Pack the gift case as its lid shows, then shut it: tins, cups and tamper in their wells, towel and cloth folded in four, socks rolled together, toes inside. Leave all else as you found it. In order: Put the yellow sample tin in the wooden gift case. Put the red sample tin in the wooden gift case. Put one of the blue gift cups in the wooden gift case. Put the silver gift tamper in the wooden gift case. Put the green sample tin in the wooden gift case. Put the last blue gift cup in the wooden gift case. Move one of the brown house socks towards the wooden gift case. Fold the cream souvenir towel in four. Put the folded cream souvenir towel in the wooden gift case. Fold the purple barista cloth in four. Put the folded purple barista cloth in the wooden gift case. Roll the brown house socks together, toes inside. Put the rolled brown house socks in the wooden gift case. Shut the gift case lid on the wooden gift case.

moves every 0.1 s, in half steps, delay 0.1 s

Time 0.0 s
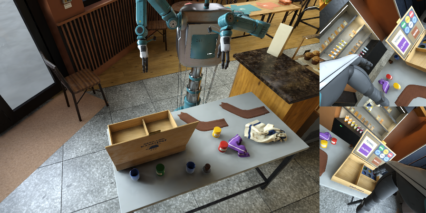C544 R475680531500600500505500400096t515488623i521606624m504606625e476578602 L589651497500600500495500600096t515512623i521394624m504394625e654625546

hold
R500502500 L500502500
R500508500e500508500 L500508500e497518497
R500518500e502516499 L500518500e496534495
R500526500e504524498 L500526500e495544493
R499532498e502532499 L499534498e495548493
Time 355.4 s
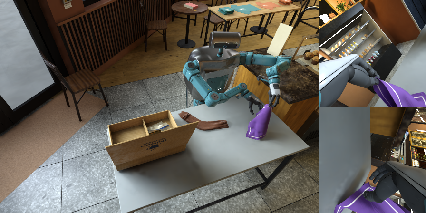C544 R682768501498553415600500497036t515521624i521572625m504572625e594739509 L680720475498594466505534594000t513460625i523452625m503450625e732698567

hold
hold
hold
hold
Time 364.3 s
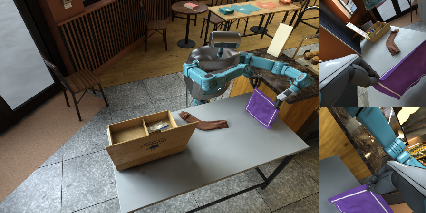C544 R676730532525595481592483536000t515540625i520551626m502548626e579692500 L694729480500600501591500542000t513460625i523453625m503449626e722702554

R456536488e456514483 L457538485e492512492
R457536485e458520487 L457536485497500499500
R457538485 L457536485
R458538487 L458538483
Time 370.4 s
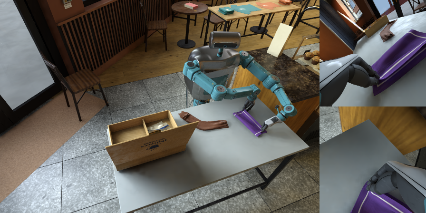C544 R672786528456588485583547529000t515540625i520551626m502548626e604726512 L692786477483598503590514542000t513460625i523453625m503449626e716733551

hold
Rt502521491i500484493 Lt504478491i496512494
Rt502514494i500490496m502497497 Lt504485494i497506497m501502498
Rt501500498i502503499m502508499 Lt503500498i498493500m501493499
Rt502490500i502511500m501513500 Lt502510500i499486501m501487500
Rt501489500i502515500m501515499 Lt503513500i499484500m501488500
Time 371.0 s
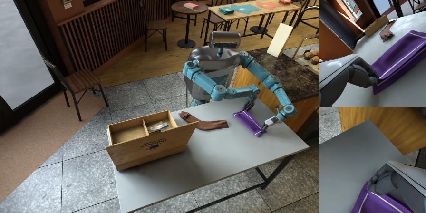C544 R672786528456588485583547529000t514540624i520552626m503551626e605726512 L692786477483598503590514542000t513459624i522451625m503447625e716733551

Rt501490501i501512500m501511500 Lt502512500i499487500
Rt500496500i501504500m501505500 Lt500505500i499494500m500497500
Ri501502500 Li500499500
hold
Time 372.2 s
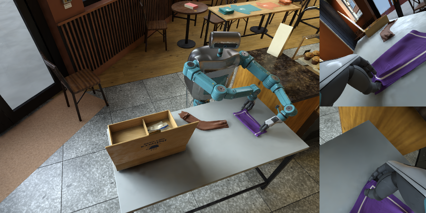C544 R672785529456588485584547529027t515526624i521568625m504568625e605725512 L692785476483598503589514542028t515474624i521432625m504432625e716733551

R508482503t500499500i500505500m500501500 L505476502
R510476503500500496500i501499500 L505472502
R508472503501500493500i500497500m500499500 L506470504500498500500
R495466498504498490500i500496500 L504462509499494498500
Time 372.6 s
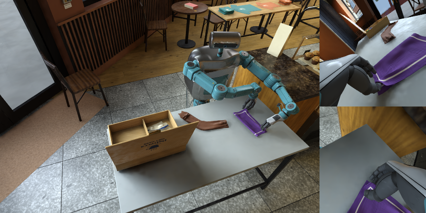C544 R674782529457589485584545529032t515524624i521573625m504570625e605724512 L693781477483598503590514542030t515475624i521430625m504431625e718731552

R479458491507498484500 L502454514498490496500e542476533
R466450486510496477500e432486450 L498448520498488494500
R456446481510494472500e415484446 L497444525498486494500
R451444481512494471500e409492453 L498440527495484493500
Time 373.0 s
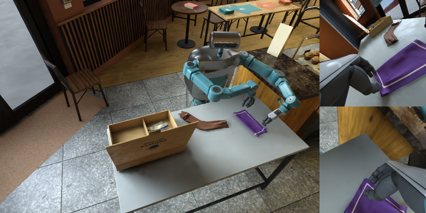C544 R670772528472595490589530533030t515524624i521569625m504569625e596722505 L693770480486599500586512549030t515475624i521430625m504431625e726726558

R453442480513494473500 L498440527495484493500
R454446482513494473500 L497444525496484495500
R458452483512496476500 L497448523498486494500
R469466487508496482500 L498462516498490496500
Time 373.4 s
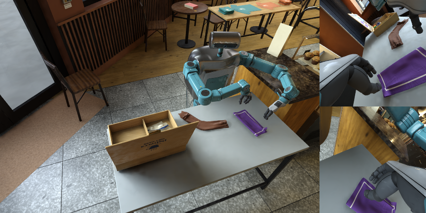C544 R661761524490599496592510538030t515524624i521569625m504569625e576721496 L693759485491599496581510558030t515475624i521430625m504431625e734720567

R482478492504498490500 L499476509499494498500
R492490497 L502490504
R497498499502500499500 L501496502500498500500
R500500500
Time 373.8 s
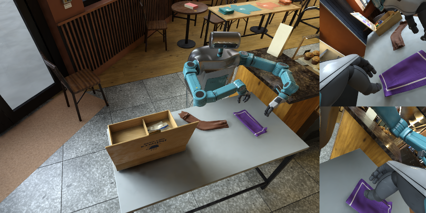C544 R657756523500600500592500540030t515524624i521569625m504569625e568723495 L693753487493600495578509562030t515476624i521430625m504431625e736717570

hold
B500499501
B500496508
B500490520
B500483535
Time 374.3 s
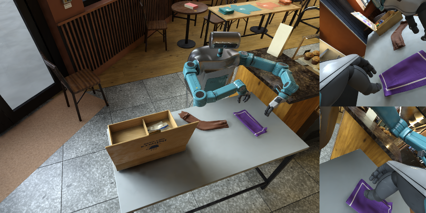C544 R657756523500600500591500540030t515524624i521569625m504569625e568723494 L693753488493600494577509563030t515475624i521430625m504431625e736717571

B500477548
B500472558
B501468565
B501465570
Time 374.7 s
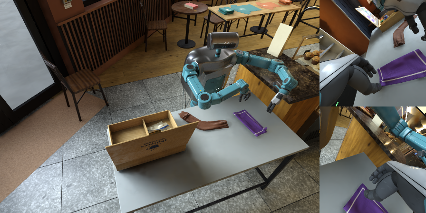C544 R660756528500600500585500553030t515524624i521569625m504569625e576723487 L701753498494600494568509573030t515476624i521430625m504431625e731717587

B501465571
B501467569
B501469564
B501473557
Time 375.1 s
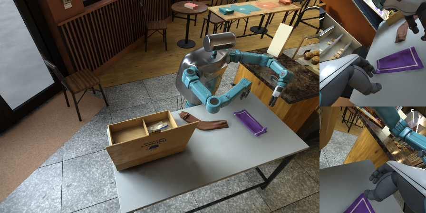C544 R663756535500600500571500570030t515524624i521569625m504569625e590723477 L709753515496600492550509586030t515476624i521430625m504431625e720717608

B501478546
B500484533
B500491519
hold
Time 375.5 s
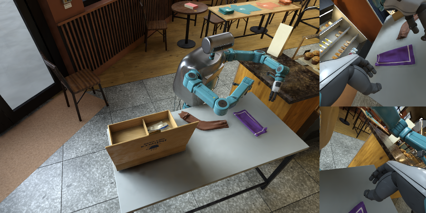C544 R665756541500600500560500580030t515524624i521569625m504569625e600723473 L713753528497600492537509592030t515476624i521430625m504431625e710717621

hold
hold
hold
hold
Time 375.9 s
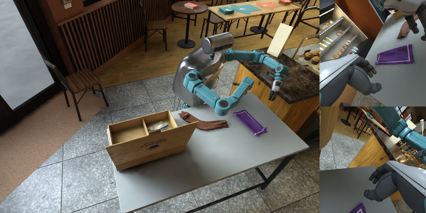C544 R665756541500600500559500580030t515524624i521569625m504569625e601723473 L714753529497600492536509593030t515476624i521430625m504431625e709717622

hold
R499500492500496500500t500495500i500505500m500505500 L496502495500496500500t500505500i500496500m500495500
R495502483500488500500t500493500i500507500m500507500 L490504491502490499500t500507500i500493500m500493500
R493504466500480500500 L482508483504482498500
R492506454500472500500 L473512476504476500500
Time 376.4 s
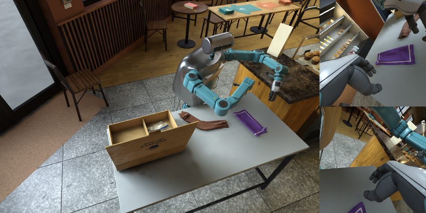C544 R664756540500600500556500583038t515520624i521573625m504573625e600723472 L713753528497600492533508594038t515479624i521427625m504427625e709717622

R488508444500466500500 L469516472504472500500
R487508443500462500500 L466516471504470500500
R488508440500462500500 L466516469504468500500
R488508440500462500500 L466516469506468500500
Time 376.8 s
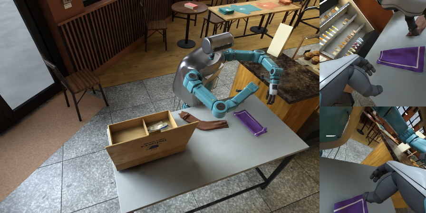C544 R662757528500600500535500594044t515517624i521576625m504576625e597726470 L707756522499600495514505599044t515482624i521423625m504424625e709716619

R488508440498464501500 L466516469506468498500
R489510442498464501500 L468516470504468498500e496488463
R495516441500464500500 L468520470502472499500
R502522441500464500500 L470522469500476500500
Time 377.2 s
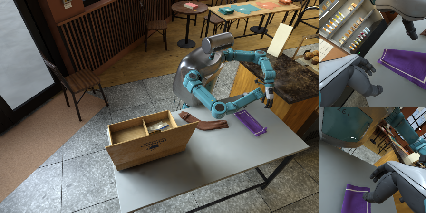C544 R659759516500600500508500600044t515517624i521576625m504576625e596727469 L699760516500600499490501599044t515482624i521423625m504424625e709714612

R509530442498464501500 L470528469501478502500
R511532443497464499500 L473530470501480502500
R512532445497466499500 L473530472500480500500
R512530450497468499500 L476526473500482500500
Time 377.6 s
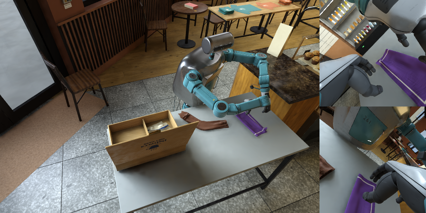C544 R660765503500600501481499598044t515517624i521576625m504576625e600727473 L693766509500600500473500596044t515482624i521423625m504424625e707716603

R510522461500476500500e527486519 L481518480500488500500
R507514475500486500500e517484510 L488512487500494500500
L495506493
R501500497497498499500 L497502499500498500500
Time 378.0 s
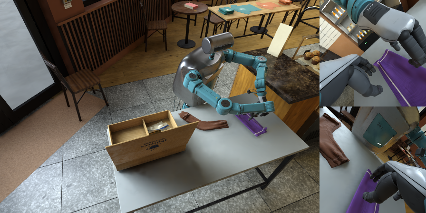C544 R662770495500600501464499593044t515517624i521576625m504576625e606725477 L689770505500600500464500593044t515482624i521423625m504424625e705718597

R500500500
hold
hold
hold
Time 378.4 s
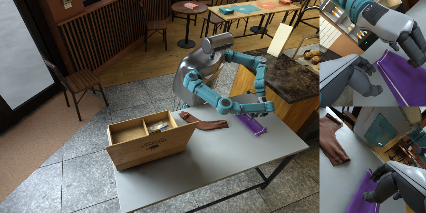C544 R663770494500600500463500593044t515517624i521576625m504576625e606724477 L689770505500600500463500593044t515482624i521423625m504424625e705719597

L502500499
hold
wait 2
R502510499 L495510498
R504522498500498500500 L490522496e496504491
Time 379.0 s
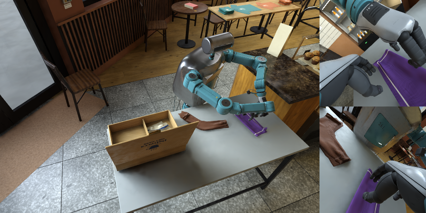C544 R663770494500600500464500593044t515517624i521576625m504576625e606724477 L689770505500600500463500593044t515482624i521423625m504424625e705719597

R508538499500496500500 L484538492500496500500
R513548499500496500500 L479548487
R511550500500496500500 L479550487500496500500
R508542499 L485542491
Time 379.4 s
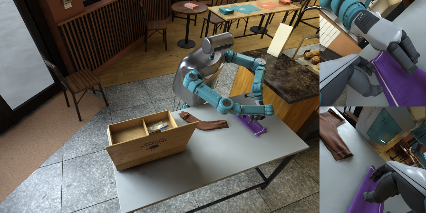C544 R664777494500600500462500592044t515517624i521576625m504576625e608727480 L685777503500600500462500592044t515482624i521423625m504424625e703722594

R504530500 L491532495
R502522499 L497522499
R500520500 L500520500
R500518500 L500518500
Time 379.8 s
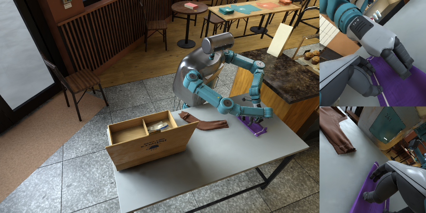C544 R665785494500600500461500592044t515517624i521576625m504576625e610730483 L683785502500600500461500592044t515482624i521423625m504424625e702726592

R500514500 L500514500
R500510500 L500510500
hold
hold
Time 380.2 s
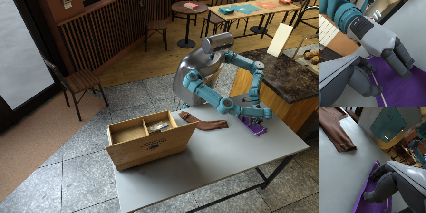C544 R665787494500600500461500592044t515517624i521576625m504576625e611731484 L684787501500600500461500592044t515483624i521424625m504424625e701728592

Rt500504500i501498500m500498500 Lt500497500i500502500m500502500
Rt500506500i500496500m500496500 Lt500494500i500504500m500504500
Li500504500
Rt500505500i500496500m500496500 Li500504500m500504500
Rt500505500i500496500m500496500 Lt500496500i500504500m500504500
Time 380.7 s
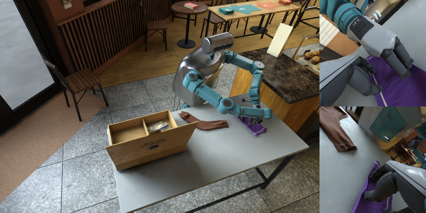C544 R665787494500600500461500592037t515521624i521573625m504572625e611731484 L683787501500600500461500592037t515479624i521427625m504427625e701728592

Ri500496500m500496500 Lt500496500i500504500m500504500
Rt500505500i500496500m500496500 Li500504500m500504500
Rt500505500i500496500m500496500 Lt501495500i500504500m500504500
Rt500505500i500495500m500496500 Li500504500m500504500
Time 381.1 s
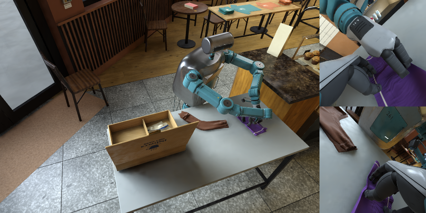C544 R665787494500600500461500592029t515524625i521569625m504568625e610731484 L683787501500600500461500592031t514477624i521431625m504431625e701728592

Rt501505500i500495500m500496500 Lt501495500i500504500m500504501
Rt501506500i500495500m500496500 Lt500495500i500504500m500504501
Rt501506500i500495500m500496500 Lt500494500i500505500m500504500
Rt500506500i500495500m500496501 Lt500494500i500505500m500505500
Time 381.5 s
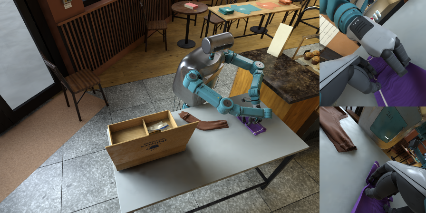C544 R665787494500600500461500592020t515529625i521564626m504563625e610731484 L683787501500600500461500592022t515473625i521436625m504436625e701728592

Rt500506500i500494500m500496501 Lt500494500i500505500m500505500
Rt500507500i500494500m500495500 Lt500494499i500505500m500505500
Rt500507499i500494499m500494499 Lt500493499i500505500m500505500
Rt500508499i500493499m500494499 Lt500493500i500506500m500505500
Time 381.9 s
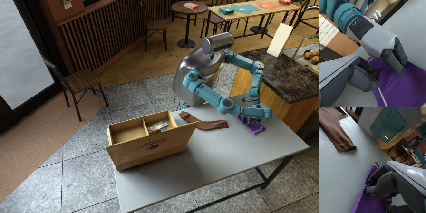C544 R665787494501600500461500592010t515533625i521559626m504558626e610731484 L683787501500600500461500592012t515468625i521441626m504442625e701728592

Rt500508499i500494500m500495500 Li500506500m500505500
Rt501502499i500494500m500495500 Lt500494500i500507500m500505500
R500508500i500492499m500495500 Lt500492499i500508499m500505500
Ri500496499m500494500 Lt500496499i500509498m500505500
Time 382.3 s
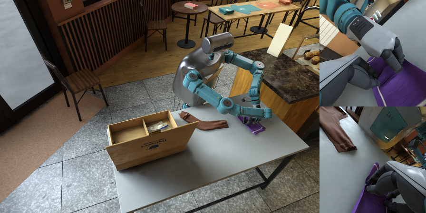C544 R665787494500600500461500592002t515536625i521554627m504552626e610731484 L683787501500600500461500592004t515465626i522445627m504447626e701728592

Rt501508498i500494498m500499499 Li499504499m500506500
Rt501517495i499490496m500497497 Lt501486496i498509497m500503498
Rt503526491i498486494m500495496 Lt502477492i498513494m500505496
Rt503528489i498485493m500492496 Lt503470488i498518492m501507495
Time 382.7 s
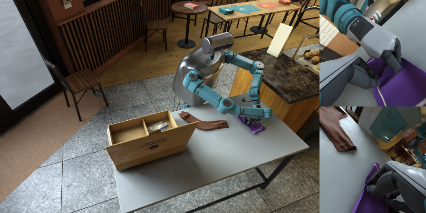C544 R665787494501600500461500592000t515535625i521549625m504551625e611731484 L683787501500600500461500592000t515464626i521450626m504450626e701728592

Lm501507496
hold
Ri499485493
Rt503528489
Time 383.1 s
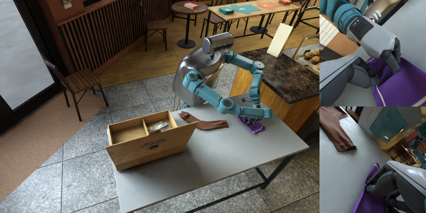C544 R665787494501600500461500592000t515536625i521549625m503550625e611731484 L683787501500600500461500592000t515461625i521450625m504451625e701728592

Ri498485493
hold
Rt503529489m502492496
Ri498483492
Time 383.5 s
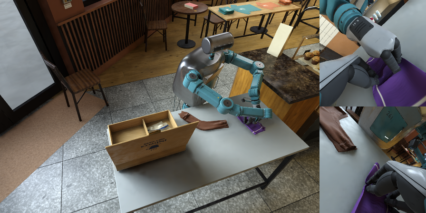C544 R665787494501600500461500592000t515536625i521550626m503550625e611731484 L683787501500600500461500592000t515461625i521450625m504451624e701728592

hold
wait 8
R499504498 L501504502
R499500498 L501500502
R499494498 L503494501
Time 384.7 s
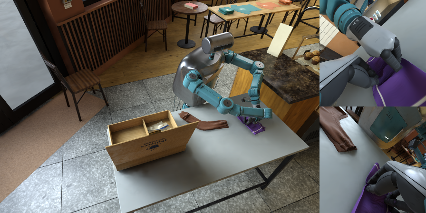C544 R665787494500600500460500592000t514537625i520551626m505551626e611731484 L683787502500600500461500592000t515461625i521450625m504451624e701728592

R497488499 L501488502
R498482501 L500484500
R500482500 L500482500e502484499
R500486500 L500486500
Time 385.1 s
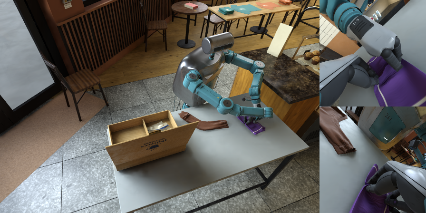C544 R665785494500600500461500592000t514538625i520551626m505551626e610730483 L683785502500600500461500592000t515461625i521450625m504452624e702727592

R500492500 L500492500
R500496500 L500496500
hold
R500500500
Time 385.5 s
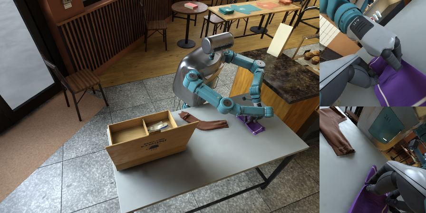C544 R665783494500600500461500592000t514538625i520551626m505551626e610729482 L683783502500600500461500592000t515461625i521450625m504452624e702725592

hold
R500500500
R500494500 L500496500
R500488500 L500488500
R500478500 L500476500
R500470500 L500468500
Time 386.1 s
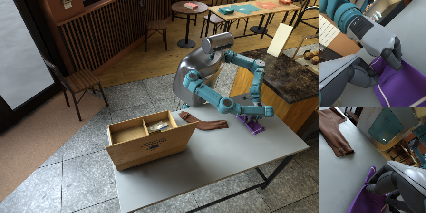C544 R665781494500600500461500592000t514538625i520551626m505551626e610729482 L683781502500600500461500592000t515461625i521450625m504452624e702724592

R500466500 L500466500
R500464500 L500466500
R500464500e500476494 L502464499
R500468500 L500466500
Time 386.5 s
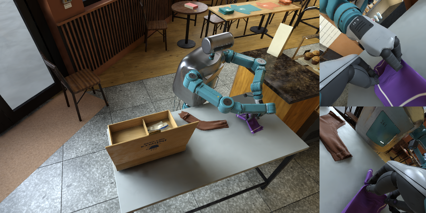C544 R665774494500600500461500592000t514538625i520551626m505551626e610726481 L683774502500600500461500592000t515460625i521450625m504452624e703721592

R500474500 L500474500
R500482500 L500482500
hold
R500498500
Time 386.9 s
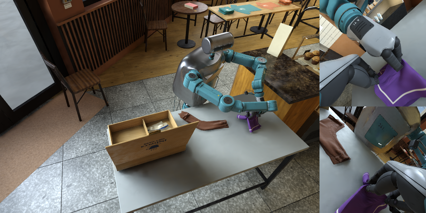C544 R665768494500600500461500592000t514538625i520551626m505551626e610722480 L684768502500600500461500592000t515460625i521450625m504452624e703718592

hold
hold
hold
L500500500
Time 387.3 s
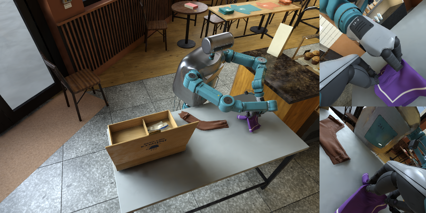C544 R665768494500600500461500592000t514538625i520551626m505551626e610722480 L684768502500600500461500592000t515460625i521450625m504452624e703718592

hold
hold
R500496500 L500496500
R500490500 L500490500
R500478500e500480496 L500478500
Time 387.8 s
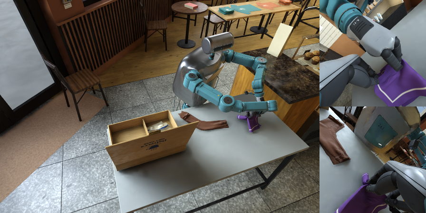C544 R665768494500600500461500592000t514538625i520551626m505551626e610722480 L684768502500600500461500592000t515460625i521450625m504452624e703718592

R500466500e500470496 L500466500e502474499
R500458500 L500456500
R498454501 L500454500
R500454504500504500500e496468495 L502454504500504500500
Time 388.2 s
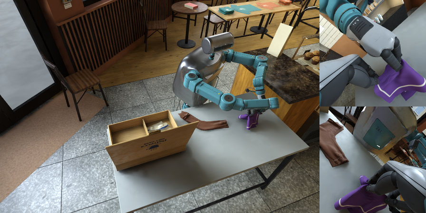C544 R665761494500600500461500592000t514538625i520551626m505551626e610717479 L684761502500600500461500592000t515460625i521450625m504452624e703713592

R499456513500510500500e494466490 L501456508500508500500
R499460529500518500500 L501460517500516500500
R499464544501526502500 L502464525500526500500
R499466550501532502500 L506466530500532500500
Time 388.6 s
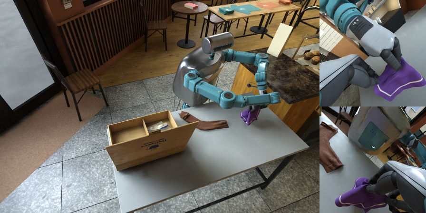C544 R665752497500600500467500594000t514538625i520551626m505551626e608711477 L684752504500600500467500594000t515460625i521450625m504452624e704709594

R499468556502534499500 L505466533500534500500
R499470556502534499500 L504470535500534500500
R499472556502534499500 L501474534500536500500
R502476558500536500500 L501478534501536502500
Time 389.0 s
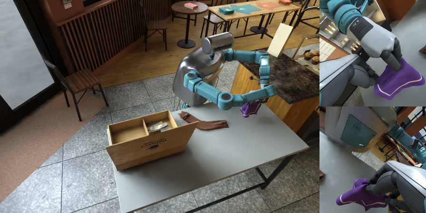C544 R665745509500600500491500600000t514538625i520551626m505551626e603710473 L685745510500600500491500600000t514460625i521450625m504452624e707707603

R502480558500536500500 L501480534501536502500
R502480558502536499500 L501480534500534500500
R502480558502534499500 L499480535502534499500e504496524
R504482557503534501500 L497482534502536499500e503494523
